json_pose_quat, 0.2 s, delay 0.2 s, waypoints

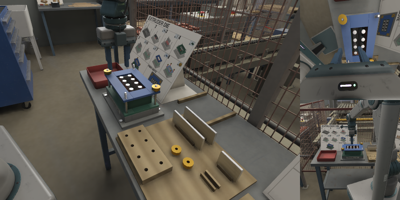R 515 41 173, -1 0 -100, 93 -36 0, 49. Base. Camera 143 -404 427, 64 51 -57, 64 -76 3
{"arm": {"position": [0.515, 0.041, 0.173], "rotation": [0.001, -0.826, -0.564, 0.003], "gripper": 0.049}, "base": [0.000, 0.000, 0.000]}

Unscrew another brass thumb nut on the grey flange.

{"arm": {"position": [0.530, 0.126, 0.152], "rotation": [0.003, -0.944, -0.330, 0.002], "gripper": 0.046}, "base": [0.000, 0.000, -0.001]}
